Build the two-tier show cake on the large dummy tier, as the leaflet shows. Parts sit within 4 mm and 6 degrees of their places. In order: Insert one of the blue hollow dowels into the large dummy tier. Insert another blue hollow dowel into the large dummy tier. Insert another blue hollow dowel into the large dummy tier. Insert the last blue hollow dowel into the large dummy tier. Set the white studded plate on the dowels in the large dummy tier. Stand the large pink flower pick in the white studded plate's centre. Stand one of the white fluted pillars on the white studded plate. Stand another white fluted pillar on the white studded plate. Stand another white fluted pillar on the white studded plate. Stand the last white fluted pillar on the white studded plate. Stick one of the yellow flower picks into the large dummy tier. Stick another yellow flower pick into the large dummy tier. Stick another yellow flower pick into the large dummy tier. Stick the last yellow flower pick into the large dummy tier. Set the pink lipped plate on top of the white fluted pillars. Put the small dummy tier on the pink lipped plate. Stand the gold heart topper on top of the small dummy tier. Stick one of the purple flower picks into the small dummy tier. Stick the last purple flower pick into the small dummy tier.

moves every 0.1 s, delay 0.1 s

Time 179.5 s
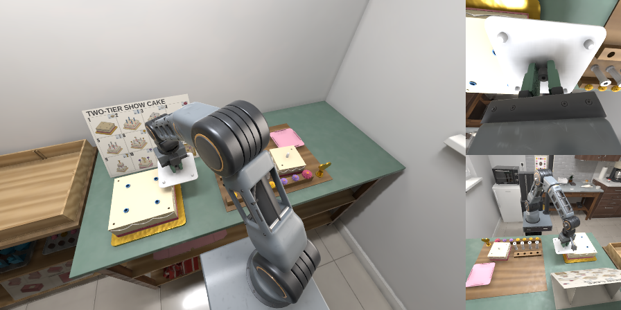C549 R441638353500600501584500555017e497550302

R475499477
R482501484
R490503490
R496503495
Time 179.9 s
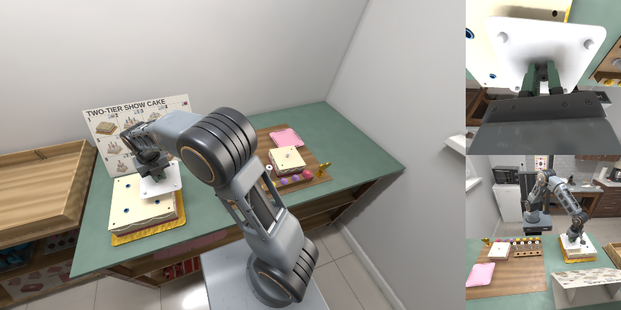C549 R431638345499600501584500555017e493551300

hold
hold
R500500500
hold
R496500498500499500500
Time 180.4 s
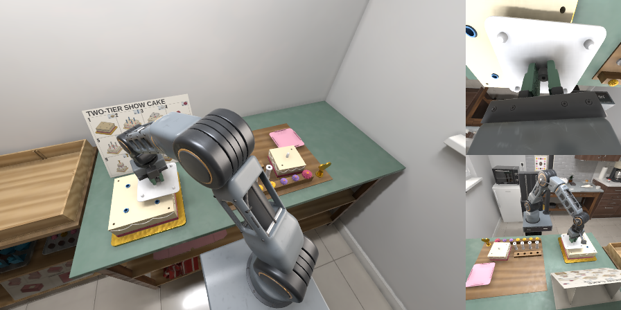C549 R431638344499600500584500555017e493551300

R489501494
R481503490
R474505486501500500500
R473506485
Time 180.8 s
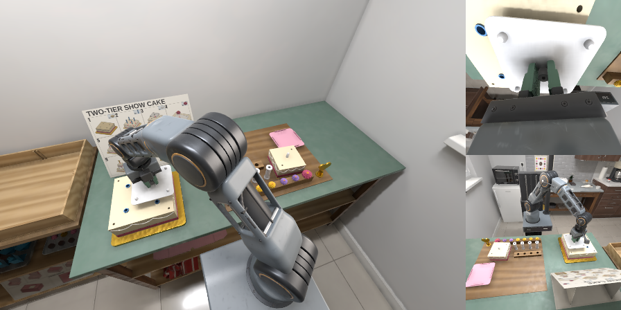C549 R423640339500600501583500556017e488554299

R477505488
R484504492
R492504496
R497503498
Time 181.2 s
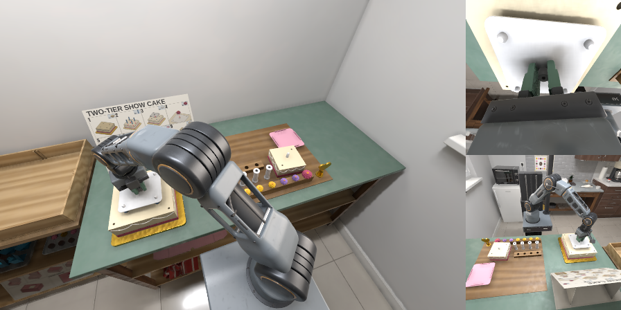C549 R415642335499600501583500556017e483557298

R499502499
hold
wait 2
R500500501
R500503501500500499500
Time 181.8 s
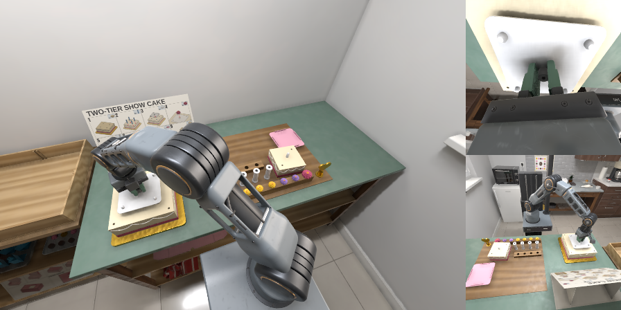C549 R415643335499600501583500556017e483557298

R501505500
R501505500
R501505500
R500506500
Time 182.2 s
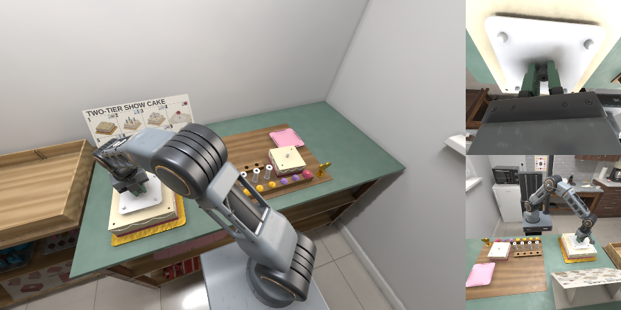C549 R415645335500600501583499556017e482558299

R500505500
hold
hold
R500500500500500500517
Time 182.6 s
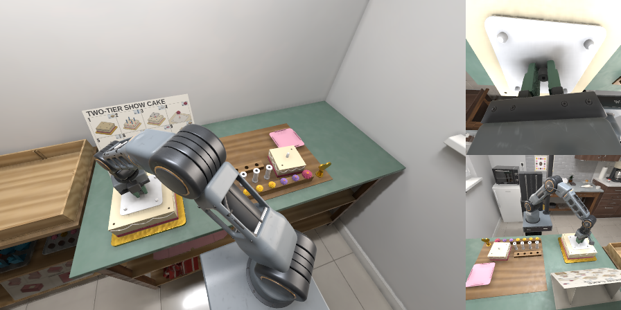C549 R415647335500600501583499556017e482559299

hold
hold
hold
hold
hold
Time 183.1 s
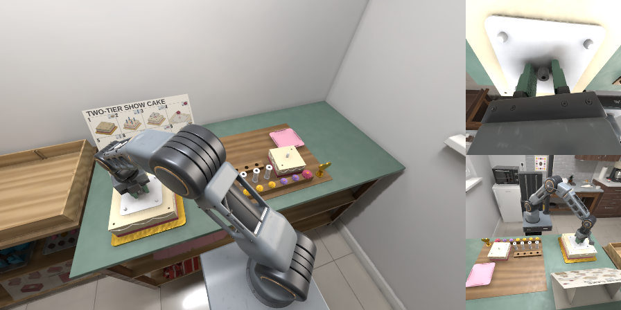C549 R415646335500600501583499556034e482559299

hold
R500495500
R500488500
R501484500
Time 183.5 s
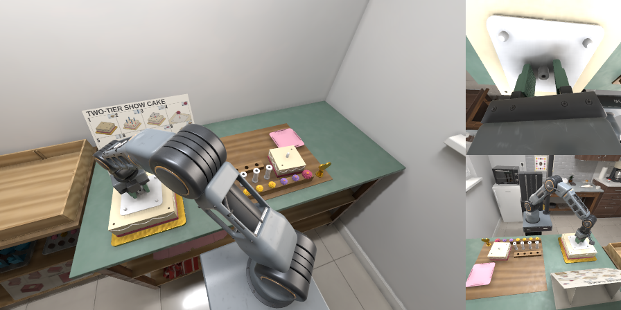C549 R415643335500600501583499556034e482558299

R502485499
R514487500501500501500
R531490503502500501500
R547493507502500501500
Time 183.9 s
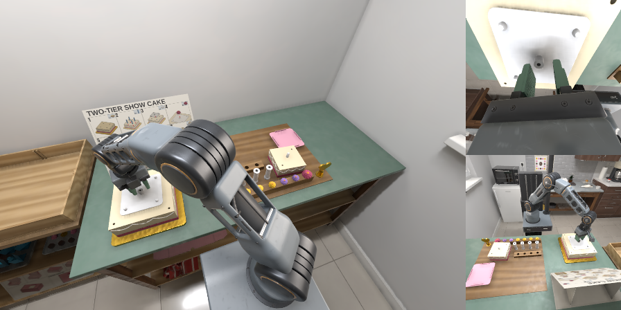C549 R422638336499600503583499556034e489552297

R557497510
R562500511
R563502512500500500500
R563504512
